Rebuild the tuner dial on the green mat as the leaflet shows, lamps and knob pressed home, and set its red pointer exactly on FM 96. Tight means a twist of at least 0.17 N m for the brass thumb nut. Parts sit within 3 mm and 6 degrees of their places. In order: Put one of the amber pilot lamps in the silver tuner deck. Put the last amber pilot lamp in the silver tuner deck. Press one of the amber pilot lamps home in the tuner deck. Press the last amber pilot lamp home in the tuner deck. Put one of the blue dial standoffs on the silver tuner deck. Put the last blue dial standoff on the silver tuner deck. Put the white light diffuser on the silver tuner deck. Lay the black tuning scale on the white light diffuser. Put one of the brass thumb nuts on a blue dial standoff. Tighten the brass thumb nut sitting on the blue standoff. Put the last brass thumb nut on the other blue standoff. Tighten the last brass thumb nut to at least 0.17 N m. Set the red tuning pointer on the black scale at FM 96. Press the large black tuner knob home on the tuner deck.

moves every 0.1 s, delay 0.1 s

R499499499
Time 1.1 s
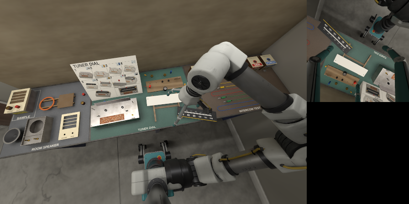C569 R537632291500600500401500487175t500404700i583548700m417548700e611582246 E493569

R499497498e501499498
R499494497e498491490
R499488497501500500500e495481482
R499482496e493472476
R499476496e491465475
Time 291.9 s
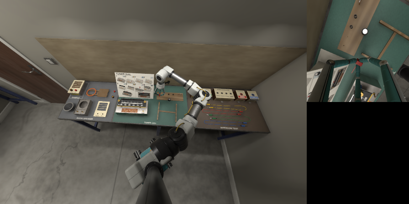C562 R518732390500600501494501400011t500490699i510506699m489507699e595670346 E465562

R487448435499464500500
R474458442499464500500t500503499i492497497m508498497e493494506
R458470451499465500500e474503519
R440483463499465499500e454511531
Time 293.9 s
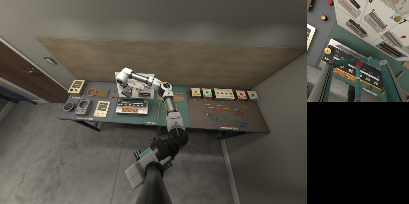C562 R439737386501600500600499495011t500489698i510506699m489507699e525673365 E465562

Rm510497497
hold
R500499498
Ri491497497
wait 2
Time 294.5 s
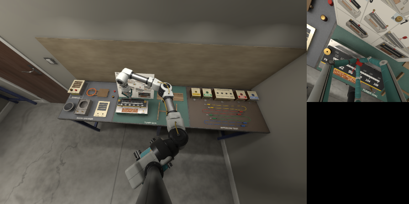C562 R439737386500600500600500495011t500489698i510506699m489507699e525674365 E465562

R499500498500499499500
R498501499500499498500i490497497
R497503499500499496500
R497503499
R498503498501500497500
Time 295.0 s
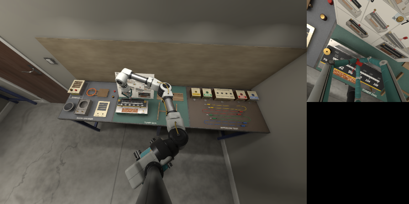C562 R439738386503600500600497496011t500489698i510506699m489507699e522674364 E465562

R499502498
R500502498
hold
R500502499
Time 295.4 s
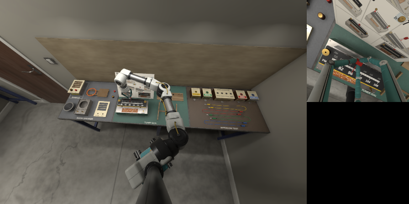C562 R439739386505600501600495496011t500489698i510506699m489507699e522674364 E465562

R499502499
R499503498
R499504498t500502500
R500504498
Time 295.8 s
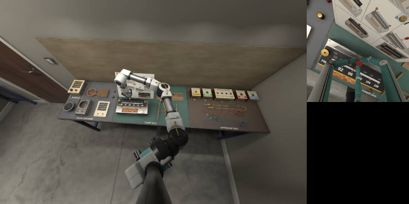C562 R439741386505600501600495496011t500489698i510506699m489507699e521674364 E465562

R500503499
Ri491497497m509498497
Rt500502499i492498497m508498497
Rt500501500i493498498m506499498
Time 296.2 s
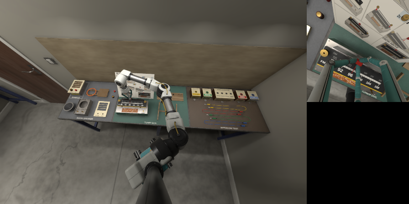C562 R439742386505600501600495496012t500489699i510506699m489507699e522675364 E465562

Ri494499498m505499498
Rt500502499i491497497m508497497
Rt500503499
Rt500502499i494498498m506498498
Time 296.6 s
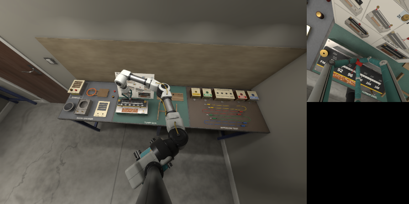C562 R439742386505600501600495496012t500489699i510506699m488507699e522675364 E465562

Rt500501500i498499499m502500499
Rt500499500i501500500m499500500
Rt500498500i501501500m499501500
Rt500497500i502501500m498501500
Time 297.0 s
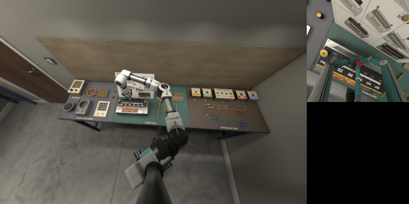C562 R439742386505600501600495496014t500489699i512507699m487507699e522675364 E465562

Rt500497500i502502500m498502500
Rt500493500i505503500m495503500
Rt500493500
Ri504502500m498501500
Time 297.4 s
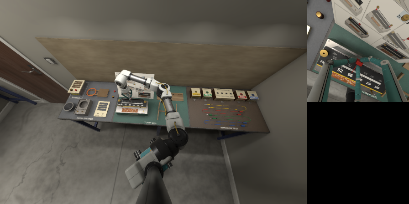C562 R439742386505600501600495496024t500483699i515509699m484510699e522675364 E465562

Rm500500501
hold
hold
R500497498t500493500i506503500m494503500
R501494499t500492500i507504500m493504500
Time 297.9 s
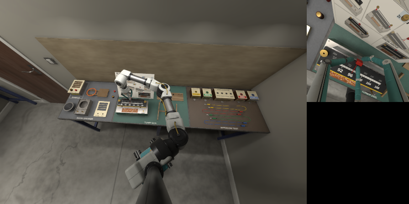C562 R439742386505600501600495496031t500478699i519511699m482511700e522675364 E465562

R503489501
R508486505i502501500
R521486515500501500500
R535488524
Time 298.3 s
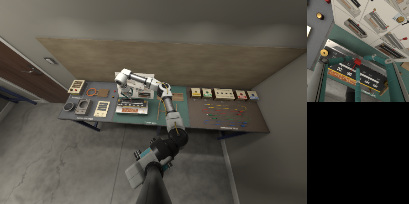C562 R440739388505600501600495496044t500471699i525514699m476514700e522674364 E465562

R553492531500501501500
R567495532500501501500
R577498526500501501500
R583499518500502501500
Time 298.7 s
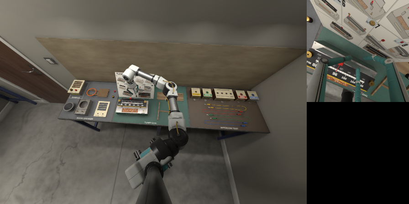C562 R460737398504600501600497494044t500471699i524514699m476514700e540672365 E465562

R585499511
R586501507
R586506503499501501500
R586512500499502501500
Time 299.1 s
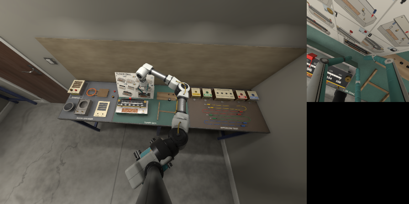C563 R486738402502600501600498493044t500471699i524514699m476514700e564671362 E465562

R585520495
R584525493500502500500
R583529491500502500500
R583531490
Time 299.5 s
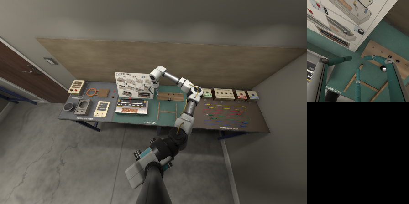C563 R512745401501600500600499491044t500471699i524514699m476514700e586671352 E465562

R583532490500501501500
R580531490500501501500
R572529490500502501500
R559526492
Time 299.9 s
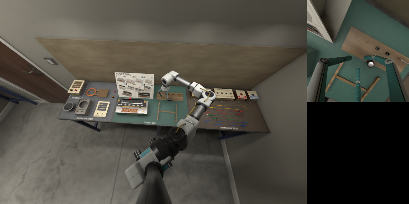C562 R535755399500600500599500490044t500471699i524514699m476514700e599667342 E465562

R541520494
R524515496
R511510497
R504507498
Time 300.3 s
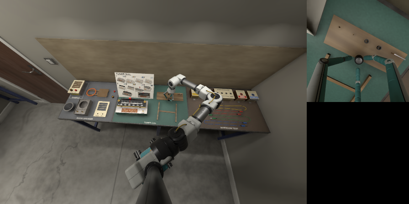C562 R548762397500600500599500488044t500471699i524514699m476514700e607664335 E465562

hold
R500502499
hold
hold
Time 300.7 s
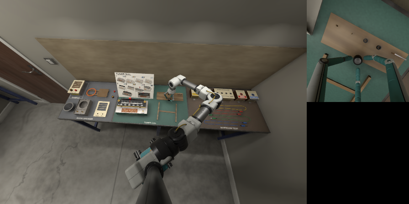C562 R548763398500600500599500488044t500471699i524514699m476514700e607664335 E465562

hold
R499498498
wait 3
R500501498
R500504498
R500509498
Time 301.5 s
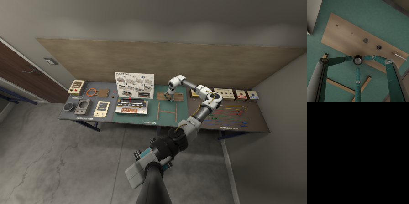C562 R548764397500600500599500488044t500471699i524514699m476514700e607664335 E465562

R500511498
R499510498
R499507498
hold
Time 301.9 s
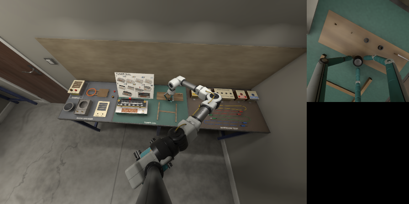C562 R548767397500600500599500488044t500471699i524514699m476514700e606665336 E465562

hold
R500499499
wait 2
Rt500504500i495497500m505497500
Rt500510500i491495500
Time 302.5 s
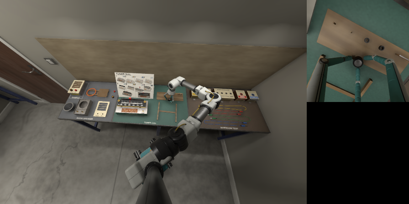C562 R548768397500600500599500488044t500471699i524514699m476514700e606665336 E465562

Ri496498500
Rt500504500i496498500m505497500
Rt500502499i495496498m506496498
Rt500510497i484490495m515491495
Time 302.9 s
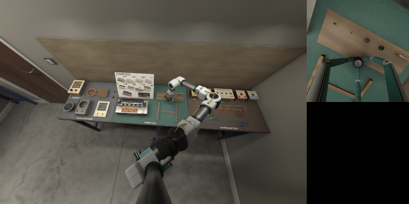C562 R548768397500600500599500488032t500479699i519512700m480512700e606665336 E465562

Rt500515495i479488492m520488492
Rm519490493
Rm519490493
hold
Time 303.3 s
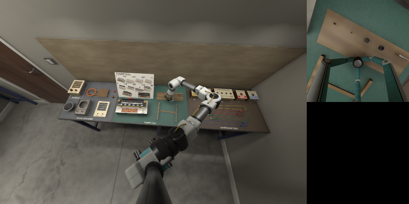C562 R548768397500600500599500488028t500480698i517510699m481511699e606665336 E465562

hold
R500497498
R499495498
R498491497
R494487493500501500500
R485481485500503500500
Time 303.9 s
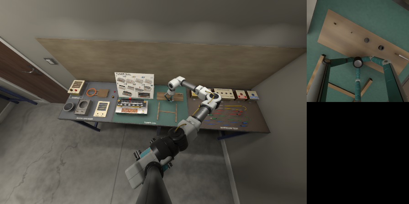C562 R548767397500600500599500488028t500480698i517510699m481511699e606665335 E465562

R475475475500505500500
R463469464500507500500
R455465454500509500500
R449463449500511500500
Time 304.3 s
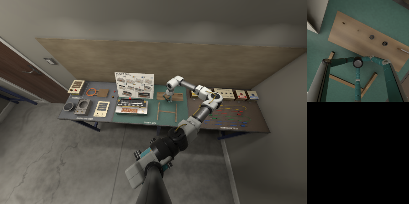C562 R540759389500600500598500483028t500480698i517510699m481511699e607663335 E465562

R447463446500511500500
R444465446500512500500
R442469447499511500500e480507520
R438475450499512500500
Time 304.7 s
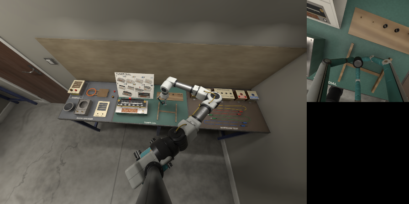C562 R523748373500600501596500471028t500480698i517510699m481511699e603665339 E465562

R434483452499512500500
R430490457499512500500
R427495462500511500500
R425497473500511500500
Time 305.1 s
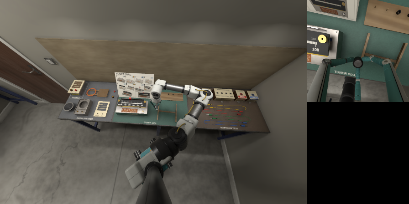C562 R503743359500600500591500459028t500480698i517510699m481511699e588671351 E465562

R427499483500511500500
R436500493499510500500
R449502499500507500500
R467503502500505501500
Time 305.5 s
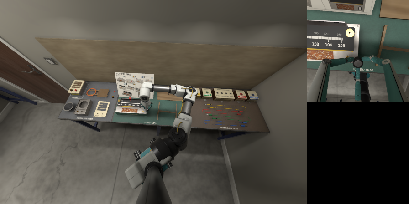C562 R481744354501600499586499449028t500480698i517510699m481511699e567678360 E465562

R482504501t500513496m520490492
R493504500
R498504499
hold
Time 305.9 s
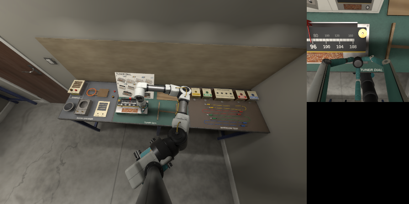C562 R475745354500600499584500446028t500480698i518510699m482511699e563680361 E465562

R499501499
hold
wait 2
R500500498501500499500i479490492m519490493
R500501498
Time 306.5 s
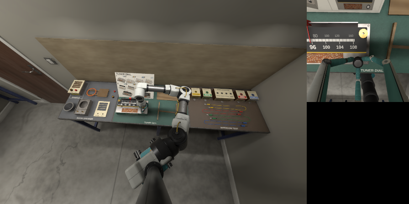C562 R475746355500600499584500446028t500480698i518510699m482511699e563680360 E465562

R499502498
hold
R499502498
R500502498
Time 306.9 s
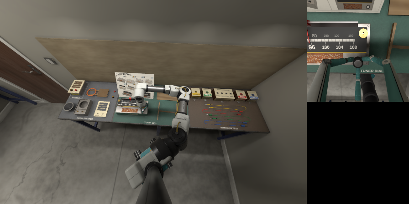C562 R475747354500600500584500446028t500480698i518510699m482511699e563680361 E465562

R500502498
R500502498
R500503499
R500504499
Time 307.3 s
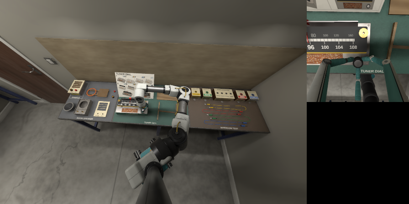C562 R475748354500600500584500446028t500480698i518510699m482511699e563681360 E465562

R500504499
hold
R500501498
hold
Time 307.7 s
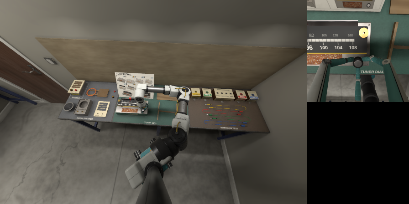C562 R475749354500600500584500446028t500480698i517510699m482511699e563681360 E465562

hold
hold
R499500499t500520493i471485487m528485488
R499502499t500522493i468483486m530484487
R499505499i467483485m531484487
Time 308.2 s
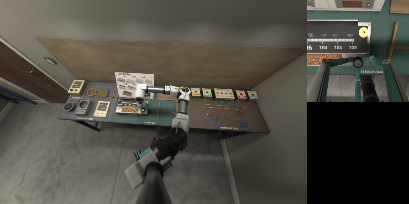C562 R475750354500600500584500446028t500481698i517510699m482511699e563681360 E465562

R500507498
R500510498t500523492i465481484m533482485
R500513498t500526490i462479481m537480482
R500514499t500530488i458477478m541478480
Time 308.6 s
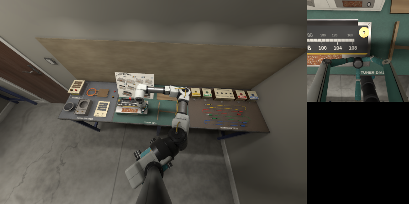C562 R475751355500600501584500446027t500481698i517511699m483511698e562682361 E465562

R500514499t500532487i458475478m541475479
R500509498
R500504498
R500501498
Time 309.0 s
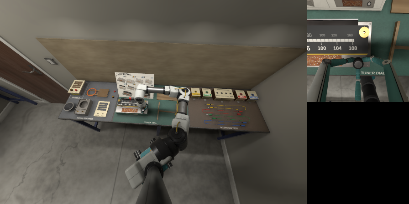C562 R474751356500600501584500446026t500482697i516511698m482511698e562682361 E465562

R500499498
R500498498
hold
hold
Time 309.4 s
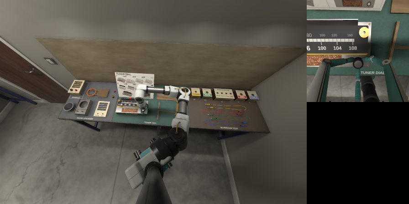C562 R475751355501600500584500446026t500482697i516511698m482510698e563682360 E465562

hold
R500498498t500524491i467479484m534481484
R500497498t500516495i477485491m524486491
R500495498t500508499i487491496m514492496
R500494498t500505500i491494498m509495498
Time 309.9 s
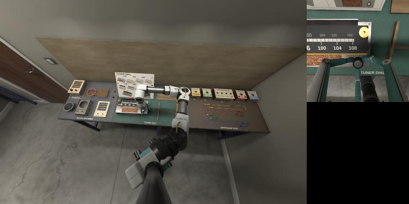C562 R475751354501600500584500446027t500481698i517510699m482510699e563682360 E465562

R499494499t500504500i492496498m507496498
R499494499i493496498
Rm507496498
Rt500504499i494497498m506497498
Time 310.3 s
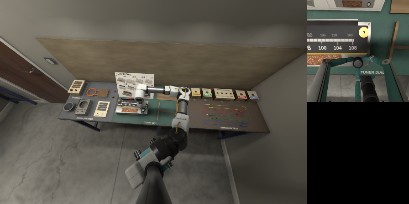C563 R475750354500600500584500446030t500480699i518511700m481511700e563682360 E465562

Rt500503499i495497498m505497498
Rt500502499
Ri495497498m505497498
Ri495498498
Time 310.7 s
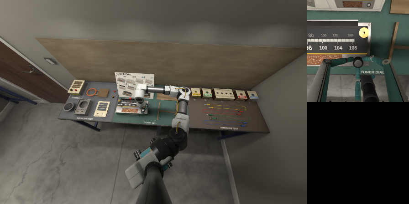C562 R475749354500600500584500446031t500479699i518511700m480511700e563682360 E465562

Rt500501500i497498499m503498499
Ri499499500m501499500
Rt500499500i501500500m499500500
R500498498t500499500i501501500m499501500
Rt500498500i502501500m498501500
Rt500497500i502501500m498501500
Rt500496500i504502500m497502500
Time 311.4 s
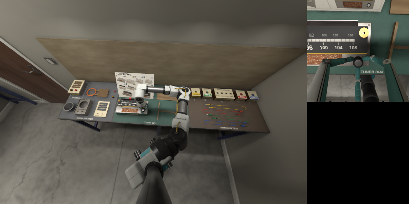C562 R475749354500600500584500446036t500477699i521512700m478512700e563681360 E465562

hold
Rt500498500
Ri500500499m500500499
Rt500499500
R500496499
R500492499
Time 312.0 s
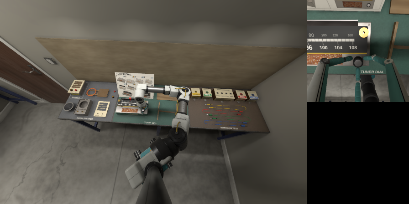C562 R475749354500600500584500446041t500473699i523514699m476513699e563681360 E465562

R501484498e503491501
R503477498e504489501
R508467496e509483501
R515458495
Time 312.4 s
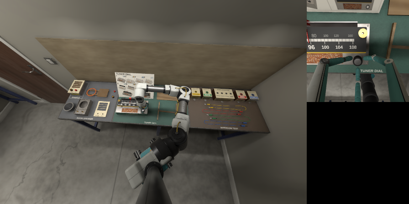C562 R476744354500600500584500446042t500473699i523514699m476513699e563678361 E465562

R526450493
R533444492
R536445491
R533451492
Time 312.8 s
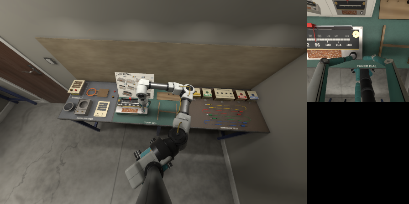C562 R483729353500600501584500446042t500473699i523514699m476513699e571671359 E465562

R525462493
R517474495
R509485496
hold
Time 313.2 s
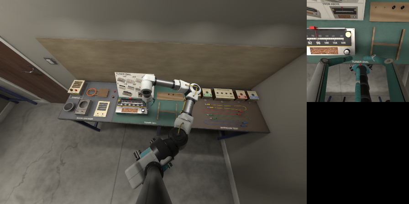C562 R491717351500600500584500446042t500473699i523514699m476513699e576667358 E465562

hold
R500498499
hold
hold
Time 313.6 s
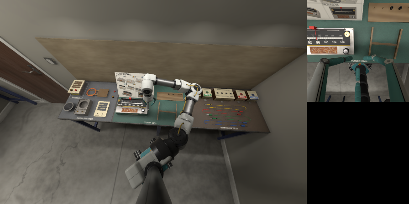C562 R492716351500600500584500446042t500473699i523514699m476513699e577666358 E465562

hold
hold
hold
hold
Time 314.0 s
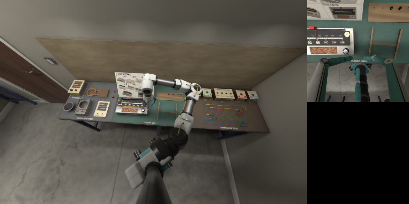C562 R492716351500600500584500446042t500473699i523514699m476513699e576666358 E465562

hold
hold
hold
hold
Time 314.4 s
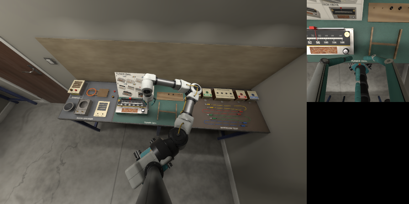C562 R492716351500600500584500446042t500473699i523514699m476513699e576666358 E465562

done
